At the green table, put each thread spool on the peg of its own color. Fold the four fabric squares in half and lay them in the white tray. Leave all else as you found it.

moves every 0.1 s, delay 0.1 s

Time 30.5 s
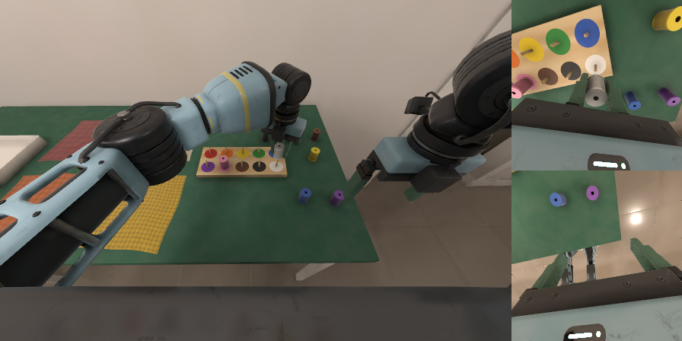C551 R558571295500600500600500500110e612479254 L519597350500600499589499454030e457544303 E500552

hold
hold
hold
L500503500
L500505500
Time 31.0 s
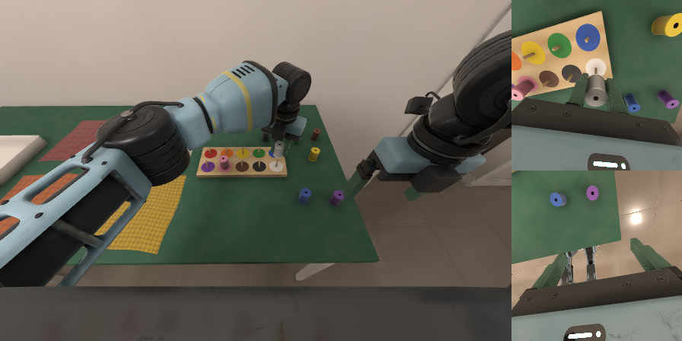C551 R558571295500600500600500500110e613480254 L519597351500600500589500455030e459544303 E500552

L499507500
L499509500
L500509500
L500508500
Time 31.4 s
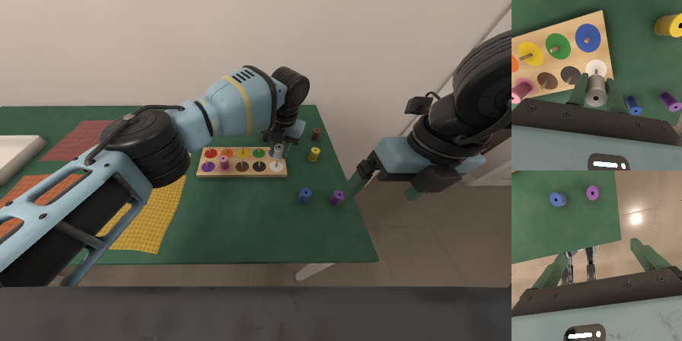C551 R558571295500600500600500500110e613480254 L519600351500600500589500455030e459545303 E500552

L500507500
L500506500
L500506500
L500506500
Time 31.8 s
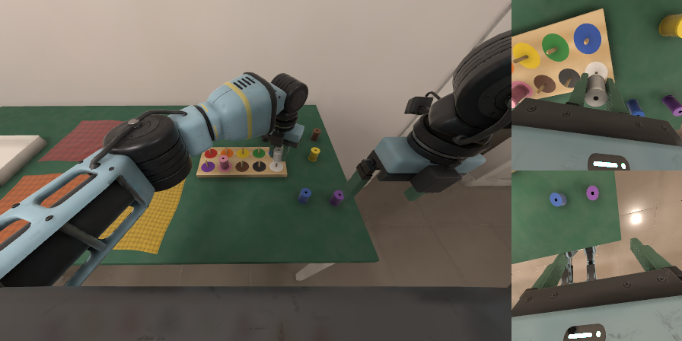C551 R558571295500600500600500500110e613480254 L519603352500600500589500455030e459547303 E500552

L500506499
L500507499
L500508500
L500509500
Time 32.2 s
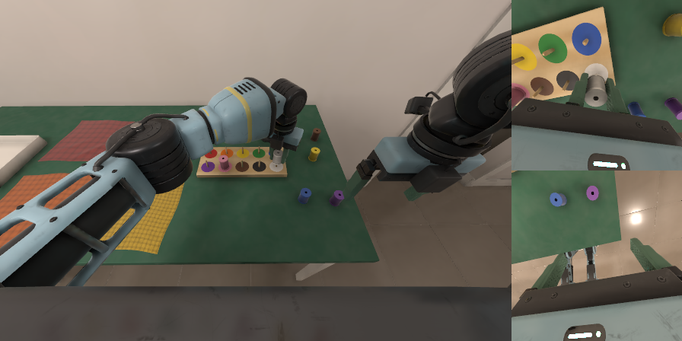C551 R558571295500600500600500500110e613480254 L519606351500600500589500455030e459549303 E500552

L500510500
L500510500
L500508500
L500506500
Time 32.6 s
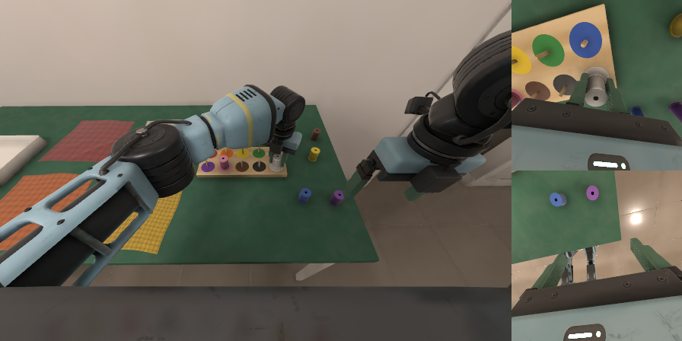C551 R558571295500600500600500500110e613480254 L519610352500600500589500455030e459551302 E500552

hold
hold
hold
L500500500500500500515
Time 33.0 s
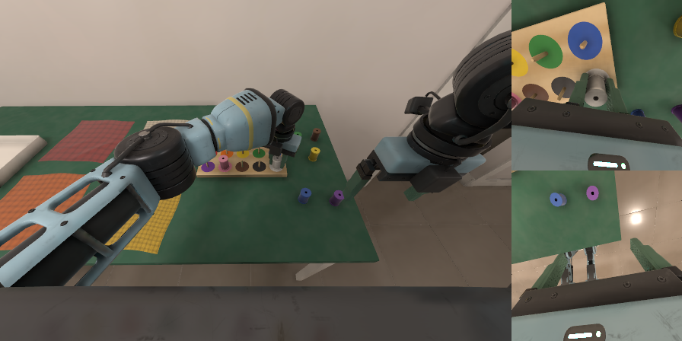C551 R558571295500600500600500500110e613480254 L519611352500600500589500455030e460552302 E500552

hold
hold
hold
L500498500
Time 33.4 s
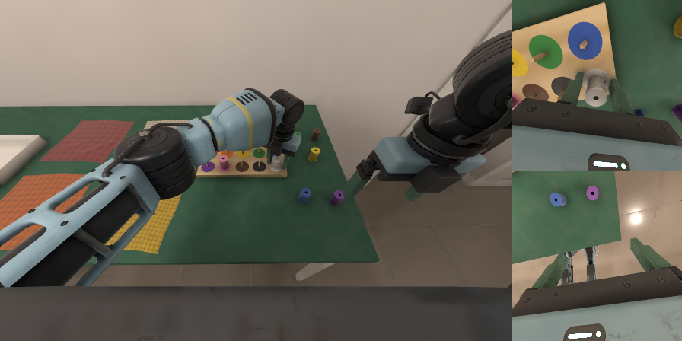C551 R558571295500600500600500500110e613480254 L519611352500600500589500455045e460552302 E500552

L500495500
L500490500
L500485500e500489503
L500479500
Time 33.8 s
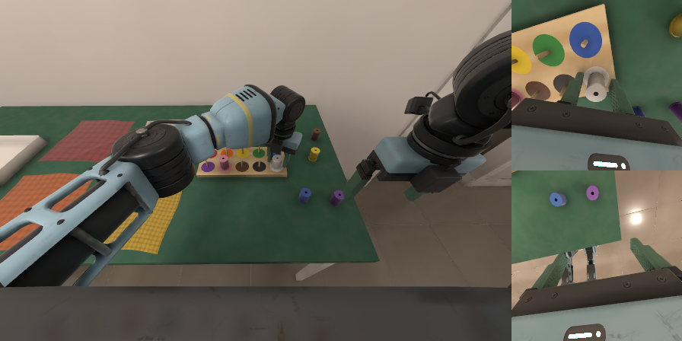C551 R558571295500600500600500500110e613480254 L519608351500600500589500455045e459551302 E500552

L499474500
L495473502
L487475504501498500500
L477481506503496499504
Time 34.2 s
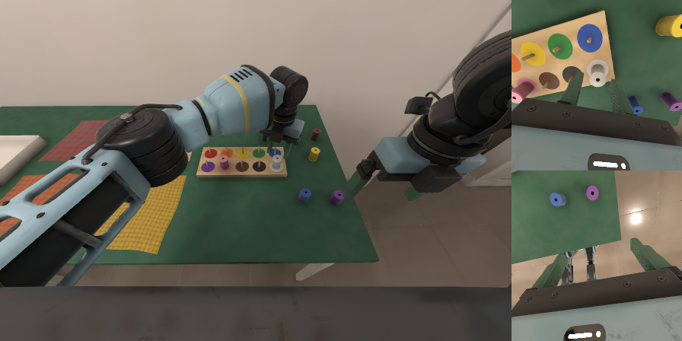C551 R558571295500600500600500500110e612480254 L517597352500600501589500455045e457545303 E500552

L467490508504495499500
L462495509504495499500e458496505
L461497510504494498500
L460497510505494498504
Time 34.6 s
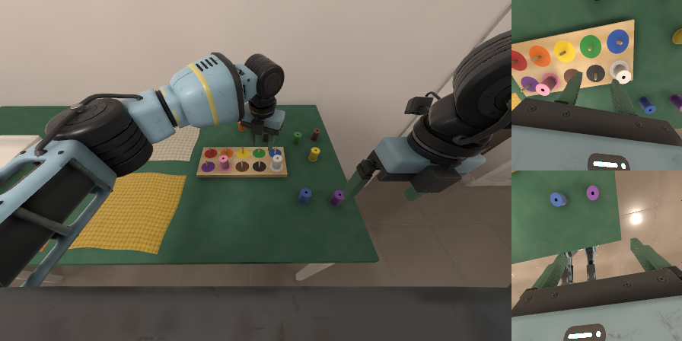C551 R558571295500600499600500500110e613480254 L503593355502600507593501462049e442542306 E500552

L460498510505494499500
L460498510504494499500
L460497510504494499500
L460497509505494498505e464497493
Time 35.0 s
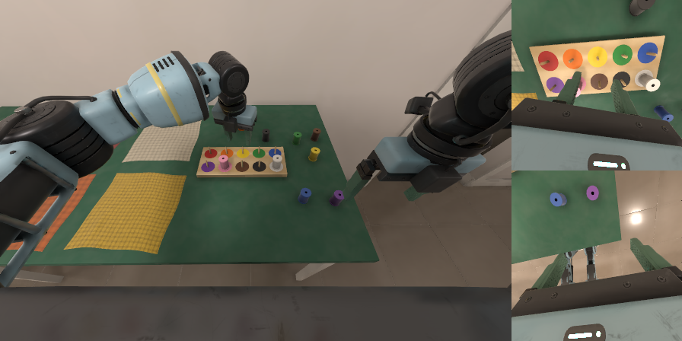C551 R558571295500600500600500500110e613480254 L485592360503599514596501471053e424543305 E500552

L461497509505494498500
L463497509504495499500
L467498508503496499500
L472499507503496499500
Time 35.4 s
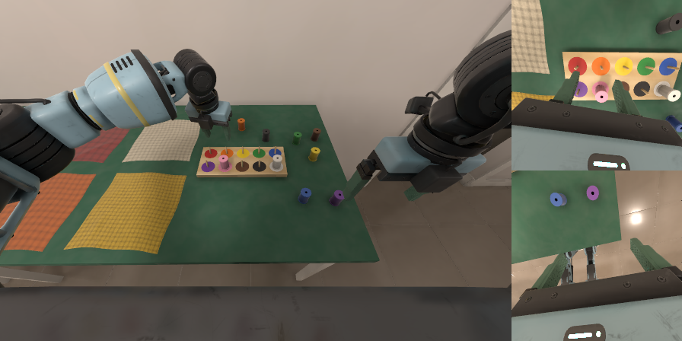C551 R558571295500600500600500500110e613480254 L470590364504598521598500479058e409542302 E500552

L478499505503496500500
L484499504502497500503
L489499503
L493499502
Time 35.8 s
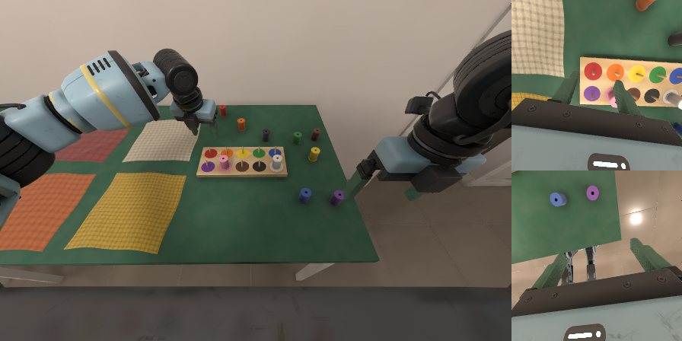C551 R558571295500600500600500500110e613480254 L459590366504597525599500484061e402543299 E500552

L497499501501500500500
hold
hold
hold
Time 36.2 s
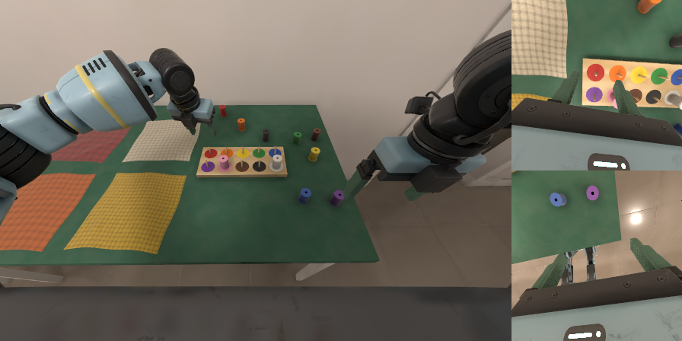C551 R558571295500600500600500500110e613480254 L458589367504596526599500484061e401543298 E500552

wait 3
R499500500500502501500
R498499500500504503500
R497499499499507505500
R495498499499511507500e507503494
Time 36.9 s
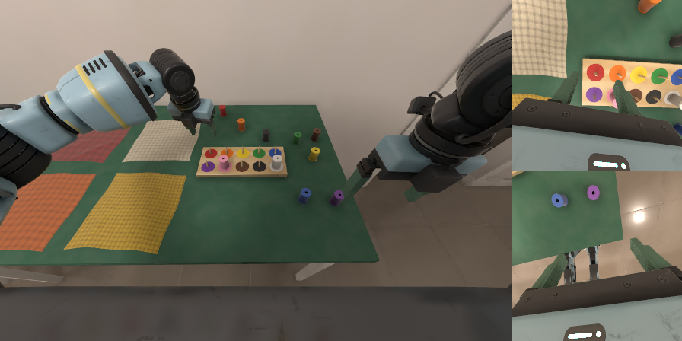C551 R558571295497600499600503495110e613480254 L458590367504597526599500484061e401543298 E500552

R493497500499514510500e508503492
R492496501498517512500e511505491
R491495502497520514500e512507490
R489492503497523516500e514509488 L500501500
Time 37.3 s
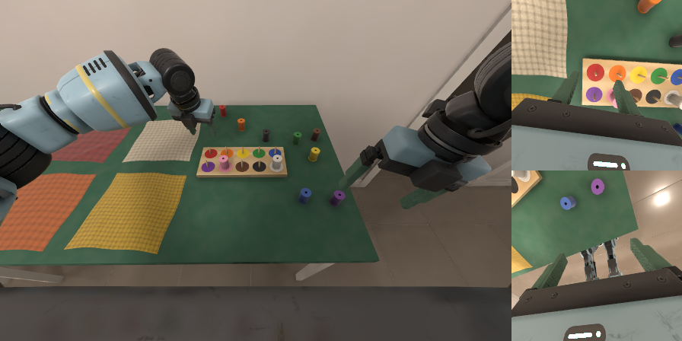C551 R555569296481598499594518472110e617482251 L458590367504596526599500484061e401543298 E500552

R488490505496525518500e516511487
R488487508494528521500e517513486
R489484511492531523500e518516485
R490481514490532525500e519518484
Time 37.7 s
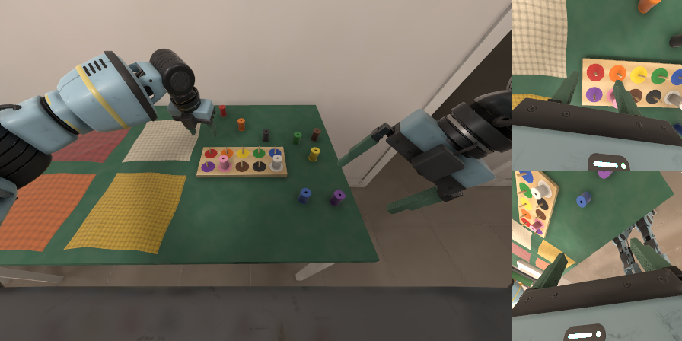C551 R550565298458591504572536440110e624486245 L458590367504596526599500484061e401543298 E500552

R491478517489534527500e520520484
R495475521486535530500e520523484
R499473524483536533500
R505472527481537535500
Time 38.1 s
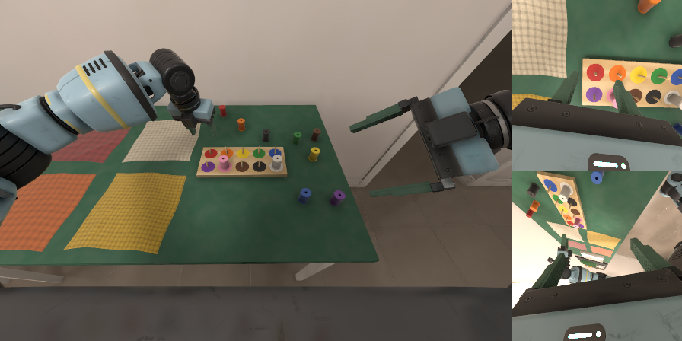C551 R546555305430569519514540409110e632495238 L458590367504596526599500484061e401543298 E500552

R511472529478537538500
R518475531475535540500
R524480533472535543500
R529487533470533545500
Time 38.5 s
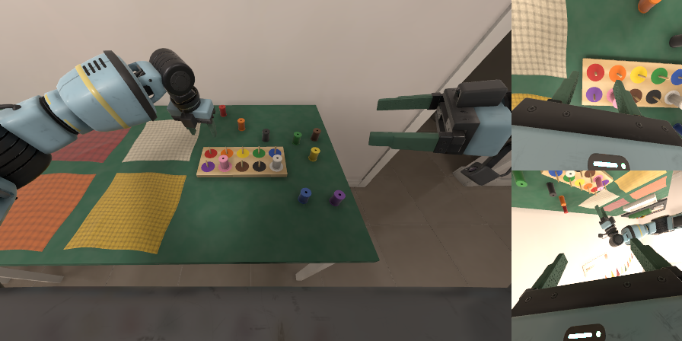C551 R553542320419531550444486418110e640509232 L458589367504596526599500484061e401543298 E500552

R532496532468531547500
R533506530465529549500
R531518527462527551500
R524528523461524551500
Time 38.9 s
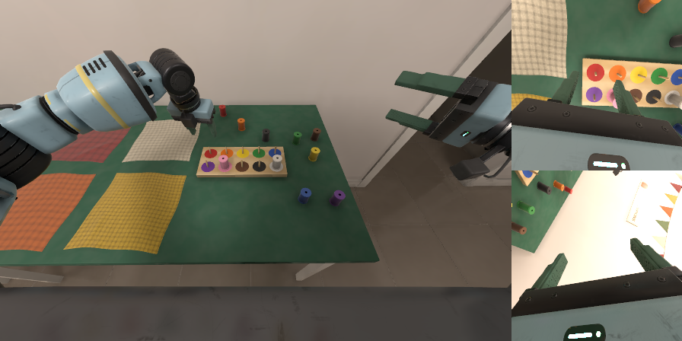C551 R567542334436510576456414474110e645527229 L458589366504596526599500484061e401543298 E500552

R515534519461520549500
R506535514462516547500
R498531508465513545500e496532510
R494523505468511543500
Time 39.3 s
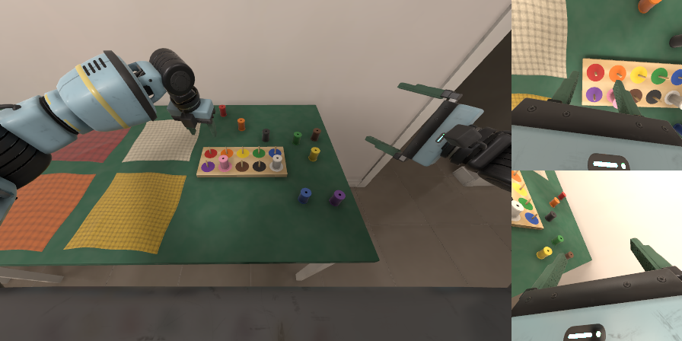C551 R573555341450516585520407529110e645546232 L458589366504597526599500484061e401543298 E500552

R491516503471509541500
R490513503472508540500e495521508
R490510503473508539500e494517509
R487510503471508539500e493519511
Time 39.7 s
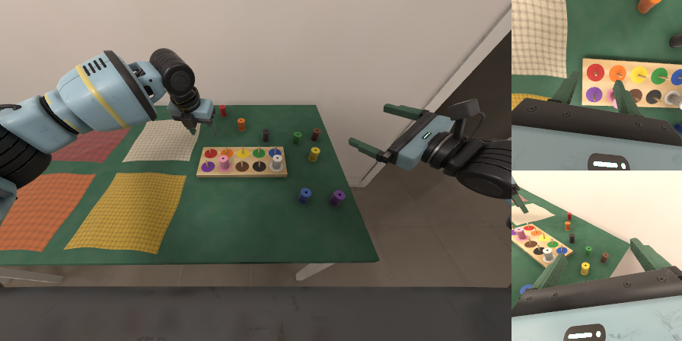C551 R568564343450524583577468556110e643558236 L458590367504597526599500484061e401543298 E500552

R481515504468507535500e489523519
R475520505473502520500e486521526
R473521504482496501500
R473519500489491490500
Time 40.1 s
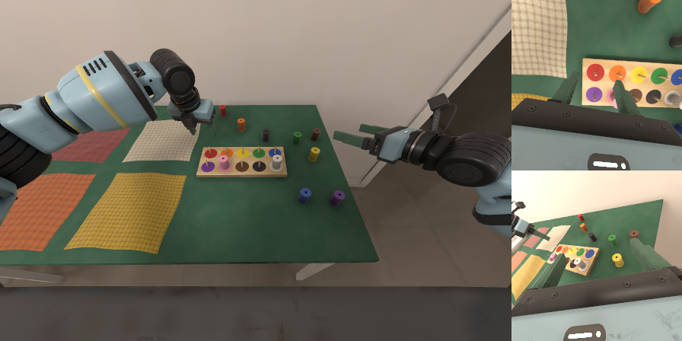C551 R561570345445534576583522551110e638567244 L458590367504596526599500484061e401543298 E500552

R473517497491488486500
R473515494493486484500e486500532
R473513491494484484500e486495531
R474510489494483484500e485493531
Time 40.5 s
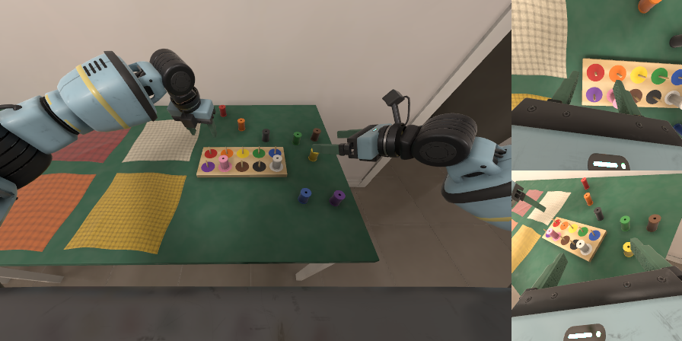C551 R548579343442558557576513564110e632570258 L458590366504597526599500484061e401543298 E500552

R477508487494482483500e485491530
R479506485495481483500e485489529
R483504485496481484500e485487527
R486503485496482484500e485486525
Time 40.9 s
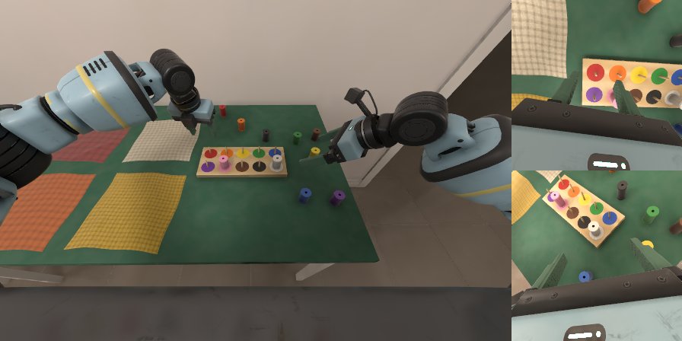C551 R538582337446576536557502582110e625566271 L458590367504597526599500484061e401543298 E500552

R489501485497483484500e484484524
R492499485497482484500e485482522
R495498486497483484500e485482520
R498497488498484485500e485482518
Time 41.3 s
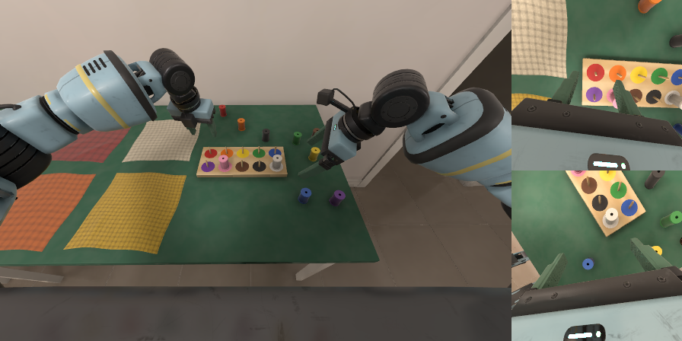C551 R534582330459589518532496595110e619559281 L458589367504597526599500484061e401543298 E500552

R500496488498485485500e487482516
R502495489497487486500e488482514
R503494491497488487500e488483512
R504494492498489488500e489484510
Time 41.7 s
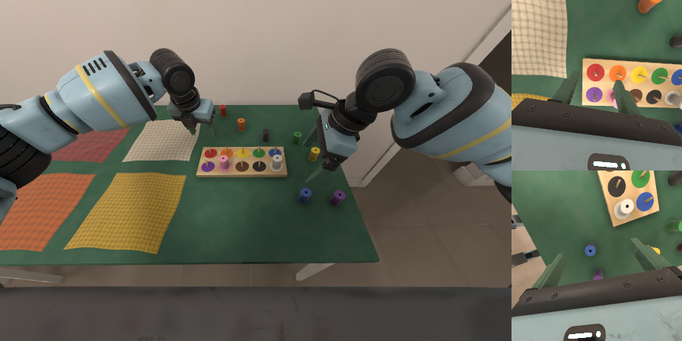C551 R534581326474596508512494599110e613551288 L458590366504597526599500484061e401543298 E500552

R504495493498490490500e491485508
R504495494498491491500e492486507
R504494495499492492500e492488506
R504494496499494493500e493490505
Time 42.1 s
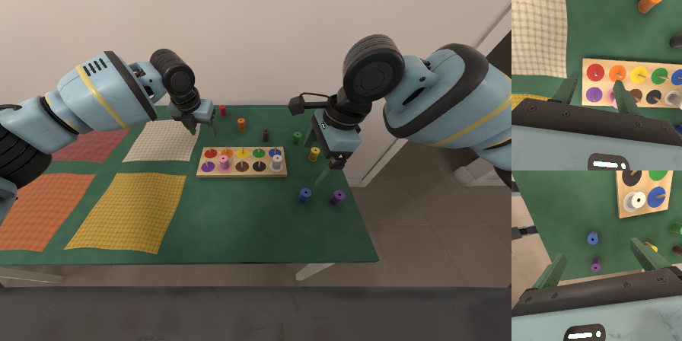C551 R535578323489599502495497600110e609544292 L458590367504597526599500484061e401543298 E500552

R503495497499495494500e494491504
R503497498499496495500
R502498499499498497500
R501500499
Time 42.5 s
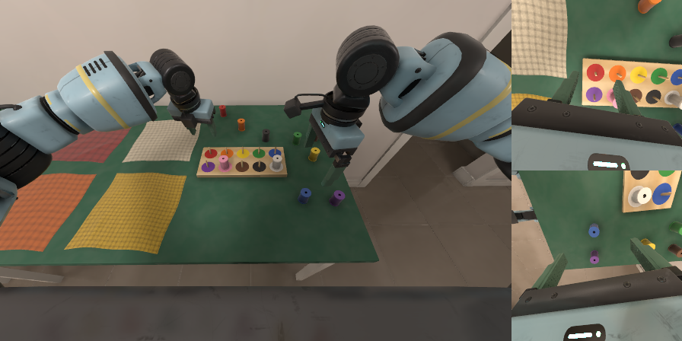C551 R537576321499600500486500599110e607541294 L458590367504596526599500484061e401543298 E500552

hold
hold
R500503500500500500497e500497500
R499508500500500500488e502496499
R499513499
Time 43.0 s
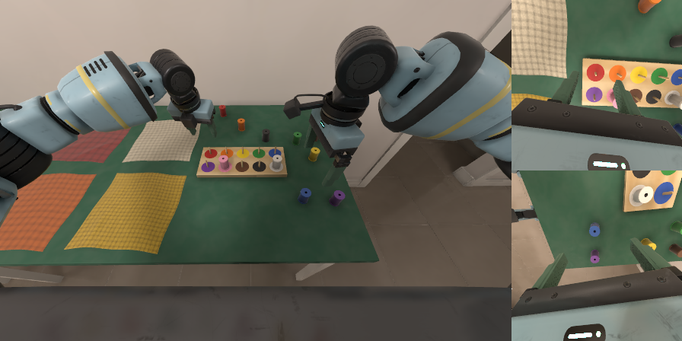C551 R537576321500600500486500599109e606540294 L458590367504597526599500484061e401543298 E500552

R500518499501500500487
R500525499
R499530499500500500485
R499533499
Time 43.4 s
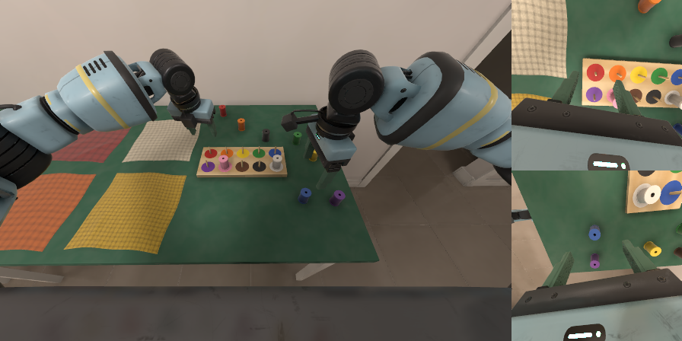C551 R537585321500600500486499599085e607543293 L458590367504596526599500484061e401543298 E500552

R499535498500500499493
R499533498
R499530499
R500527500
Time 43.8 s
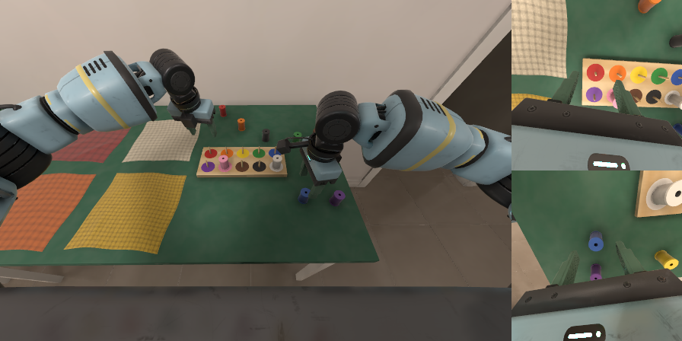C551 R536600320501600500486500599064e607550292 L458590367504597526599500484061e401543298 E500552

R500525500e501509498
R500523500e500508498
R500520501e500508498
R500515500
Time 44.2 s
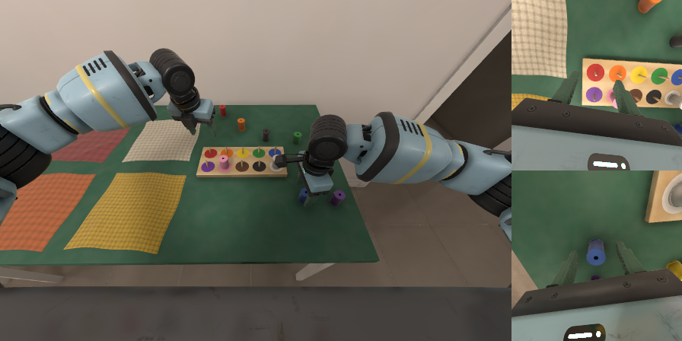C551 R536611320501600500486500599064e607555291 L458590366504597526599500484061e401543298 E500552

R500510500
hold
R500501500
hold
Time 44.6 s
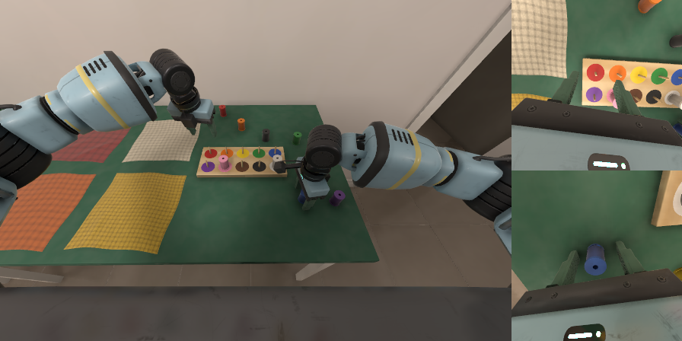C551 R536616320501600500486500599064e607557291 L458590367504597526599500484061e401543298 E500552

hold
R500500500500500500497
hold
R500500500500500500497
hold
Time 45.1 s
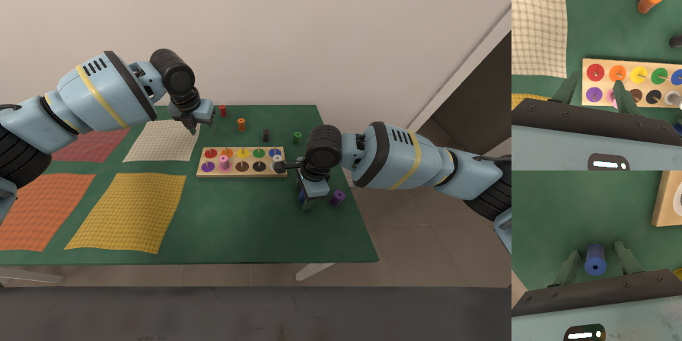C551 R536616320501600500486500599059e607558291 L458590367504597526599500484061e401543298 E500552

R500500500500500500497
hold
R500500500500500500497
hold
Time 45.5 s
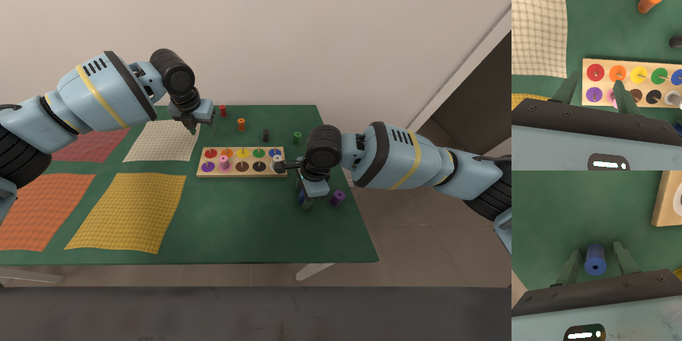C551 R536616320501600500486500599053e607558291 L458590367504597526599500484061e401543298 E500552

R500500500500500500497
hold
R500500500500500500497
hold
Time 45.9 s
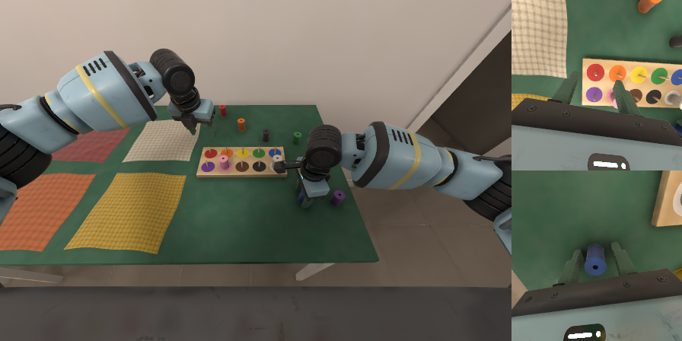C551 R536616320501600500486500599047e607558291 L458590367504597526599500484061e401543298 E500552

R500500500500500500497
hold
R500500500500500500497
hold
